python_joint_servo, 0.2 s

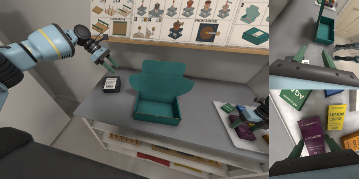R joints 115 61 -114 78 96 -70 16, 524 -478 24, 0 -1 -100, 1 -100 1, 73. L joints 120 46 -94 70 133 -76 -66, 598 240 234, 3 -67 -74, -100 -6 2, 55. Torso joints 447. Base. Head 14 44. Camera 170 20 516, 70 17 -69, 24 -97 0
right.servo_j([2.013, 1.059, -1.986, 1.367, 1.673, -1.230, 0.276])
right.gripper.move(0.073)
left.servo_j([2.094, 0.811, -1.645, 1.220, 2.322, -1.325, -1.159])
left.gripper.move(0.055)
torso.move(0.447)
base.move(0.000, 0.000, 0.000)
head.move(0.242, 0.761)

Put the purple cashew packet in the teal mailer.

right.servo_j([2.013, 1.058, -1.985, 1.365, 1.674, -1.231, 0.273])
right.gripper.move(0.068)
head.move(0.239, 0.761)
